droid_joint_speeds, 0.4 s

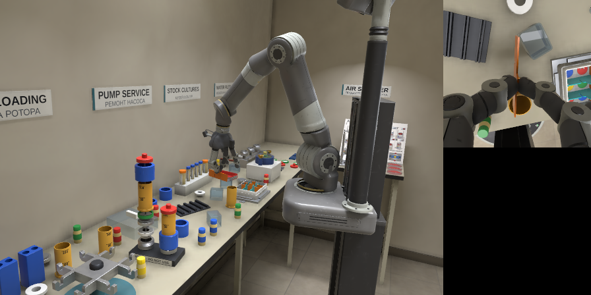R joints -32 18 -64 123 5 47 62, 465 -214 170, 10 -14 -98, -44 -89 8, 0, tips 0 -10 175, 30 98 176, 0 9 177, -30 99 175. Torso joints 696. Base. Camera 139 1222 595, 21 -95 -22, -97 -22 3

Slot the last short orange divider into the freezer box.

[0.61, -0.16, -0.01, 0.29, 0.36, -0.34, -1.18, 1.00, 0.000, 0.000, 0.000, 0.000, 0.000, 0.000, 0.000, 0.000, 0.000, 0.000, 0.000, 0.000, 0.000, 0.000, 0.000, 0.000]
